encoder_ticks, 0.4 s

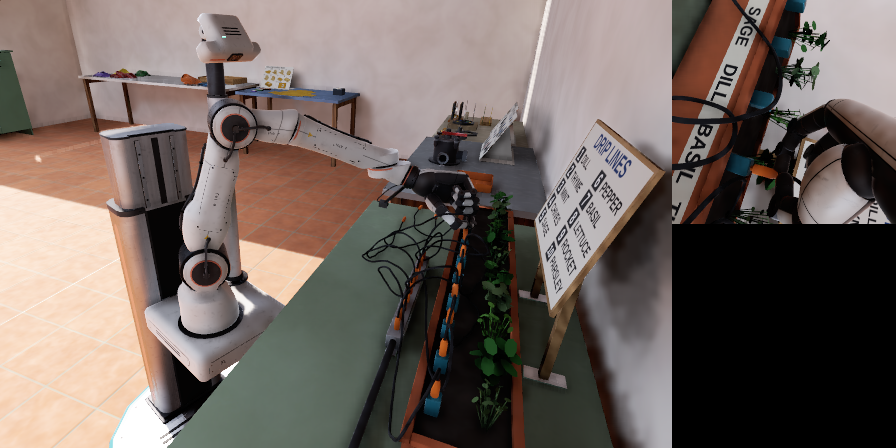R joints -63 9 103 -96 41 17, 527 513 980, 86 -22 -45, 26 97 1, 0, tips 26 59 152, 34 75 158, 9 64 89, -14 61 79, -31 60 72. Torso joints 306. Base. Camera 882 -432 1420, -60 68 -43, 74 67 3
1328,2154,3222,954,2512,2243,0,26,59,152,34,75,158,9,64,89,-14,61,79,-31,60,72,306,0,0,2048

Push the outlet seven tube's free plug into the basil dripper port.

1330,2145,3240,954,2498,2244,0,26,71,147,29,62,148,9,63,90,-14,61,79,-30,59,72,305,0,0,2048
